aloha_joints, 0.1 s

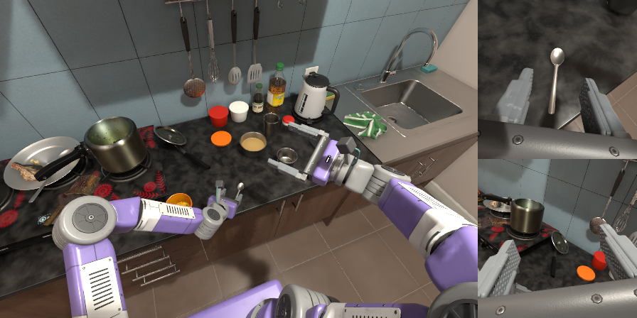R joints 32 -23 -10 134 78 67 31, 355 -263 1260, 83 56 -7, 54 -74 40, 94. L joints 0 64 35 119 24 -44 111, 468 -161 906, 60 -53 -59, -67 -74 -1, 56. Torso joints 228. Camera 42 -28 1663, 60 -23 -77, -36 -93 0
[-0.006, 1.109, 0.603, 2.070, 0.425, -0.770, 1.944, 0.60, 0.560, -0.393, -0.171, 2.343, 1.368, 1.171, 0.546, 1.00, 0.228]

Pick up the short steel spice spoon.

[-0.014, 1.172, 0.607, 2.032, 0.392, -0.817, 1.967, 0.60, 0.560, -0.393, -0.172, 2.343, 1.368, 1.173, 0.545, 1.00, 0.228]
